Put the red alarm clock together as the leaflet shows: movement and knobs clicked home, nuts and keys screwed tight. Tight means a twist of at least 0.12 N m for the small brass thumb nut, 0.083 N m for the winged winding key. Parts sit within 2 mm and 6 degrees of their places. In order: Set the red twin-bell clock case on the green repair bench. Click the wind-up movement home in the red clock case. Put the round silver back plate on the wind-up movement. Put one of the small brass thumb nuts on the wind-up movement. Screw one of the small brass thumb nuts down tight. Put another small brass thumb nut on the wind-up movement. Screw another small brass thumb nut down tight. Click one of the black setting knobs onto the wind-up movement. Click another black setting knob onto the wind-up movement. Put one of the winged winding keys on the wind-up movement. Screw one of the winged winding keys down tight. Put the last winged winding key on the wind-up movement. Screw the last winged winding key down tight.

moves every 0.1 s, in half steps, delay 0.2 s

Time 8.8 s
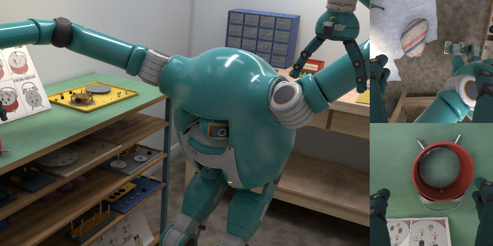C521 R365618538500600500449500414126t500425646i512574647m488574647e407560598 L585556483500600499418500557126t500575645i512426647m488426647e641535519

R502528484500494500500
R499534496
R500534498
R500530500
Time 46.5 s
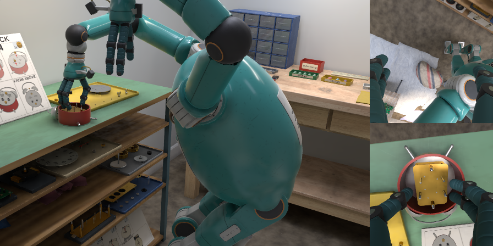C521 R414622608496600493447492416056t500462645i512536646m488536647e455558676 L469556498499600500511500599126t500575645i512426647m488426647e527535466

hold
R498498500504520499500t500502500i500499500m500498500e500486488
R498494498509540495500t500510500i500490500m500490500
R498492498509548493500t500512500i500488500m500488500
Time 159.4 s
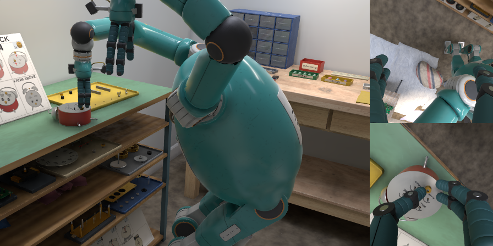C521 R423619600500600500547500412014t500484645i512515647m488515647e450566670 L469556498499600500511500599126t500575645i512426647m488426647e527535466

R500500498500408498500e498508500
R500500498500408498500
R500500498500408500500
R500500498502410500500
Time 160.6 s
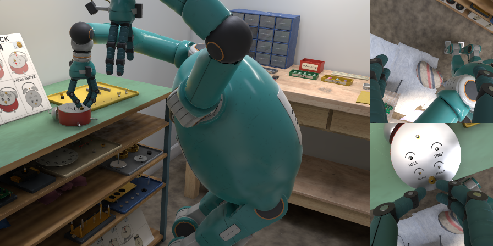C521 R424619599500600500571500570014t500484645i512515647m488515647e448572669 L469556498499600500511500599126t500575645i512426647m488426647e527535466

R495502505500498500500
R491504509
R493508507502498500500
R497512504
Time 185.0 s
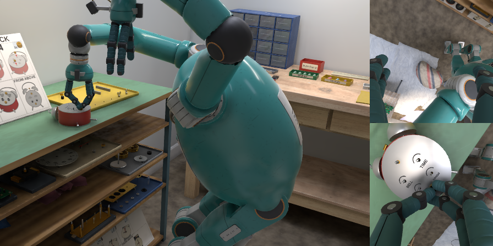C521 R420621600499600501600501498000t500497642i512509646m488499643e448572668 L470556498499600500511500599126t500575645i512426647m488426647e527535466

hold
hold
R500522498500516498500
R500522498500530498500
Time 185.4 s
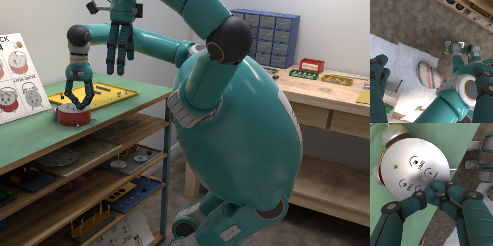C521 R420621600499600500599501490000t500497642i512509646m488499643e448572669 L470556498499600500511500599126t500575645i512426647m488426647e527535466

R500522498498536498500
R500522498498534498500
R500522498498522500500
R501522496500508500500
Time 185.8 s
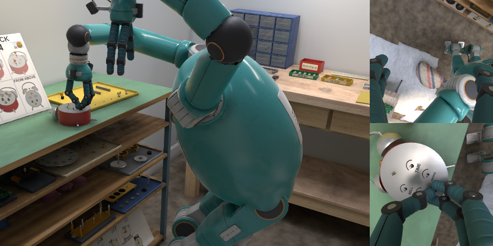C521 R420621600499600500594501467000t500498641i512508645m488499643e448571669 L470556498499600500511500599126t500575645i512426647m488426647e527535466

hold
hold
R500522498498514498500
R500522498498528498500
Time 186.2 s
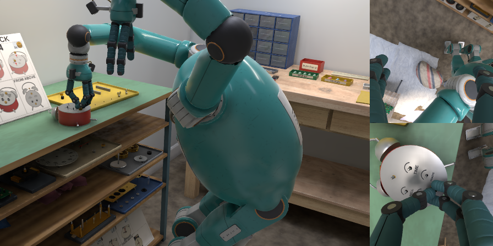C521 R420621600499600501594501465000t500498641i512508645m488499643e448571669 L470556498499600500511500599126t500575645i512426647m488426647e527535466

R498522498500536498500e498504500
R498522498500534500500
R499520496500522500500i500476486
hold
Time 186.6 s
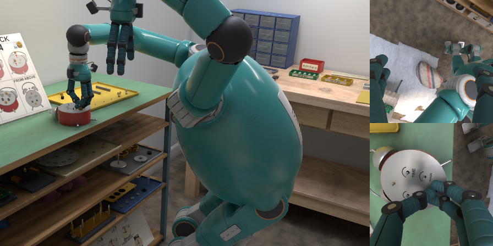C521 R420622601499600501584501445000t500498641i512507645m488499643e448571669 L470556498499600500511500599126t500575645i512426647m488426647e527535466

hold
R499520496498514500500i500477487
R498520498498528500500
R498520498498534500500
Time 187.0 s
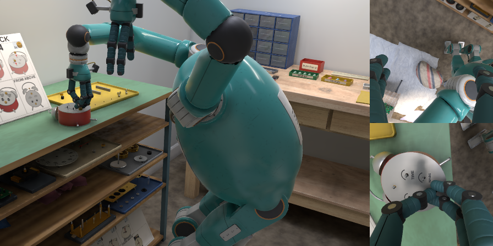C521 R420622601499600501579501439000t500498641i512507645m488499643e448571669 L470556498499600500511500599126t500575645i512426647m488426647e527535466

R498520498498534500500
R499520496500522498500
R499520496500508498500
hold
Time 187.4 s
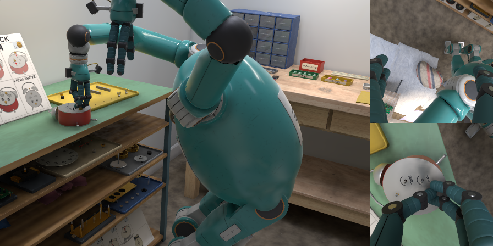C521 R420622601500600501564501423000t500499641i512506644m488499643e448570669 L470556498499600500511500599126t500575645i512426647m488426647e527535466

hold
R499514496e502498502
R499508496
R499502496
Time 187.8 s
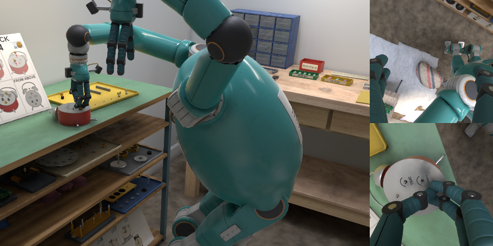C521 R420622601500600501564501423000t500499641i512506644m488499643e448570669 L470556498499600500511500599126t500575645i512426647m488426647e527535466

R501498496t500520485m500484490
R502496498i500483490
Rt500516489i500487492m500487492
Rt500518487i500485491m500486491
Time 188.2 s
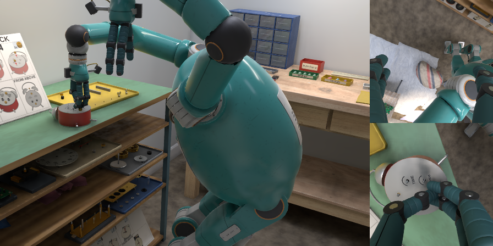C521 R420621600500600501564501423000t500502640i512501643m488499642e448569669 L469556498499600500511500599126t500575645i512426647m488426647e527535466

Rt500520486i500482490m500484490
Rm500483490
Rt500513491i500488493m500490494
R498500500t500497501i500501500m500503501
Rt500485505i500512503m500514504
Rt500483505i500513503m500516504
Rt500484505i500512503
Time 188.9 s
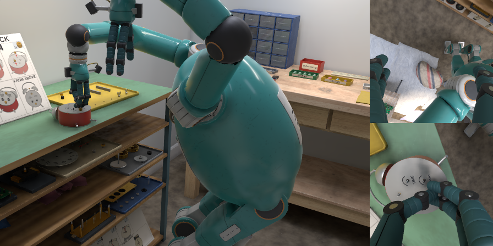C521 R420621601500600501564500423000t500499641i512504644m488502643e448569669 L469556498499600500511500599126t500575645i512426647m488426647e527535466

Ri500508502
Ri500506502m500503501
Rt500499500i500502500
R502498500i500499500
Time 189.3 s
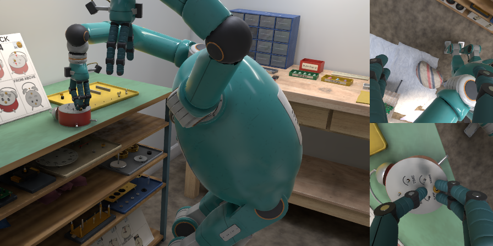C521 R420621600500600501564500423015t500483645i512516647m488516647e448569669 L469556498499600500511500599126t500575645i512426647m488426647e527535466

Rt500501500m500499500
R500496500i500499500
R500494500
R500492500
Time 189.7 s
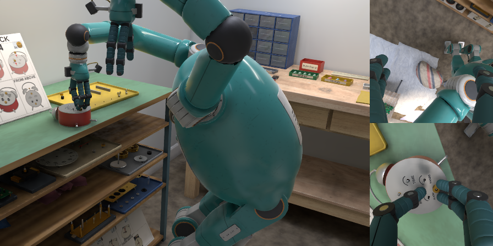C521 R420620600500600501564500423014t500484645i512515647m488515647e448569669 L469556498499600500511500599126t500575645i512426647m488426647e527535466

R500492500
R498494500
hold
R500500500
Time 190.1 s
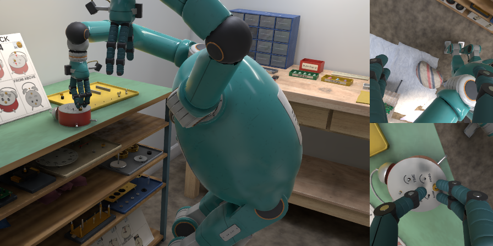C521 R420619600500600501564500423014t500484645i512515647m488515647e448568669 L469556498499600500511500599126t500575645i512426647m488426647e527535466

hold
R500500500500496500500
R503500494500470500500
R505500491500440500500
R506500489500424500500
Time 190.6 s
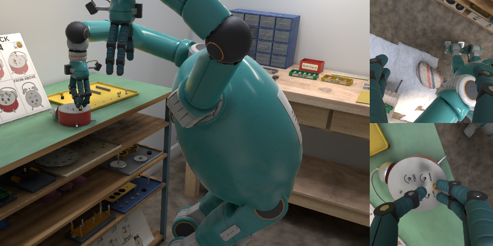C521 R420619600500600500571500429014t500484645i512515647m488515647e448569668 L469556498499600500511500599126t500575645i512426647m488426647e527535466

R504500488500420500500e497506494
R503500490500420500500e497500492
R503500490500420500500
R506500489500422500500
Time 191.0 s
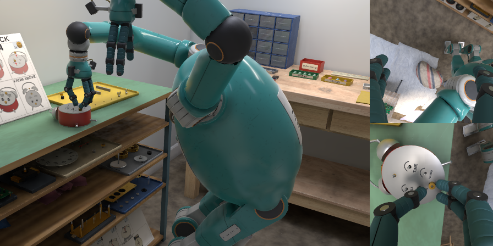C521 R421619598500600500596500473014t500484645i512515647m488515647e447570667 L469556498499600500511500599126t500575645i512426647m488426647e527535466

R506500489500428500500
R503500492500456500500
R500500498500484500500
hold
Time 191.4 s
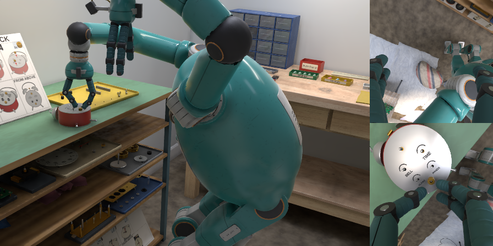C521 R422619595500600499596500528014t500484645i512515647m488515647e447572665 L469556498499600500511500599126t500575645i512426647m488426647e527535466

hold
R497502508502498500500
R494504513502494498500
R494508511
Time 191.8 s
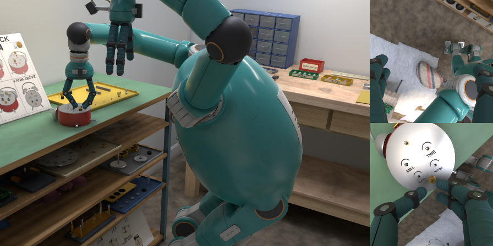C521 R422619596500600500595500530014t500484645i512515647m488515647e447572665 L469556498499600500511500599126t500575645i512426647m488426647e527535466

R497512504
R500514500
R500510498
R500504500
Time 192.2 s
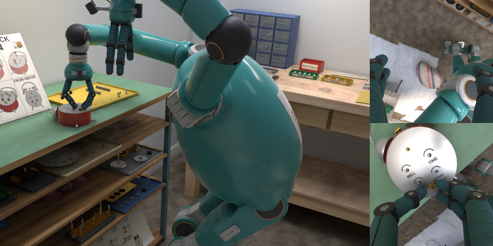C521 R421621597500600500595499532014t500484645i512515647m488515647e447573666 L469556498499600500511500599126t500575645i512426647m488426647e527535466

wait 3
Rt500505500i500495500m500495500
hold
Rt500505500i500494500m500494500
Rt500505500i500500499m500494500
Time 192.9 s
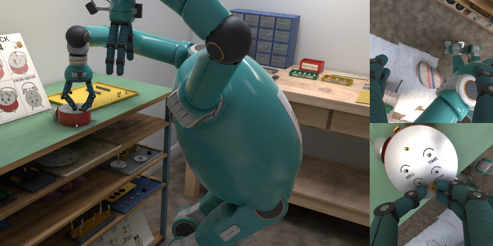C521 R421622597501600500595499532008t500487645i512513647m488512647e447574666 L469556498499600500511500599126t500575645i512426647m488426647e527535466

Rt500505500m500494500
Rt500505497i500493497m500496498
Rt500517491i500482493m500488493
Rt500518489i500479492m500487492
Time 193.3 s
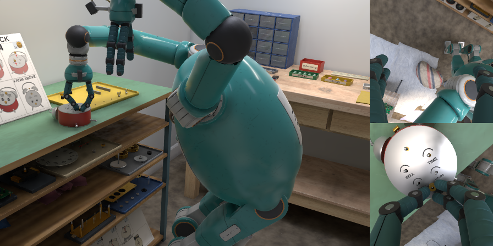C521 R421622597500600500595499531002t500491646i512514647m488506647e447574666 L469556498499600500511500599126t500575645i512426647m488426647e527535466

Rt500511495i500485495m500493497
Ri500490496m500495498
Rt500508496i500489496
Rt500509495i500489495m500494497
Rt500510495i500488495
R500506500t500511494i500487494m500493496
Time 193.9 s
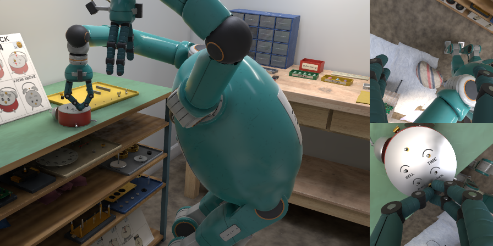C521 R421621598500600500595500531000t500496643i512508646m488502644e447573666 L470556498499600500511500599126t500575645i512426647m488426647e527535466

R500510500m500492496
R500514498t500512493i500486494
R500520498t500513493m500491496
R498522500500508500500t500514492i500485493
R498520500500522500500
R498520500500532498500t500515491i500483492m500490494e500498500
R498520500500534498500
R498520500500528498500
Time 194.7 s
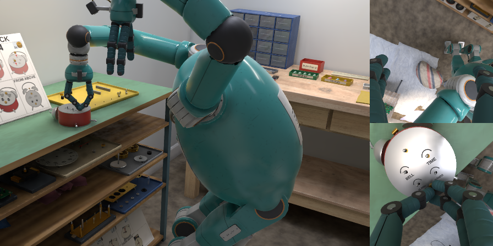C521 R421621598499600500598501522000t500496642i512509646m488502644e447573666 L470556498499600500511500599126t500575645i512426647m488426647e527535466

Rt500516490i500481491m500489494
hold
Rt500517489i500480490m500488493
hold
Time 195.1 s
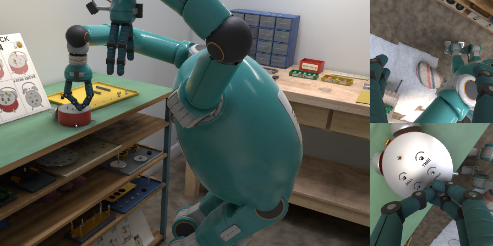C521 R420621598500600501600500506000t500497642i512509646m488501643e447572666 L470556498499600500511500599126t500575645i512426647m488426647e527535466

R500520498498510500500t500519489i500479490m500487493
R500520498498524500500
R500520498500532498500t500520488i500478489m500486493
R498520498500536498500t500521487m500486492
R500520498498528498500t500521486i500477488m500485491
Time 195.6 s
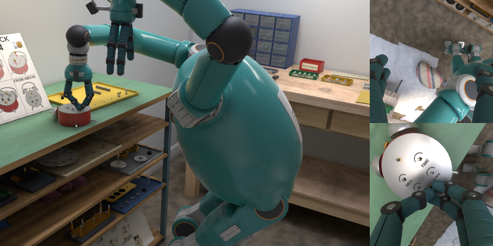C521 R420621598499600501600501493000t500497642i512509646m488501643e447572666 L470556498499600500511500599126t500575645i512426647m488426647e527535466

R500520498498514500500
Rt500522485i500476487m500484490
R501520496
Rt500523484i500475486m500483490
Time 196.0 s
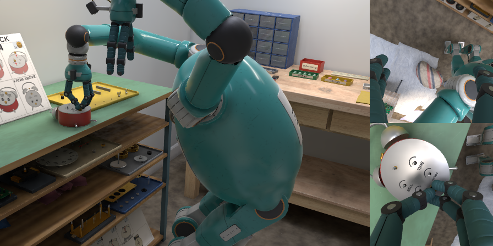C521 R420621598499600501598501480000t500497641i512509646m488500643e447572667 L470556498499600500511500599126t500575645i512426647m488426647e527535466

R501520496500508498500
R501520496500522498500t500524483i500474485
R498520498498532498500
R498520498498536500500
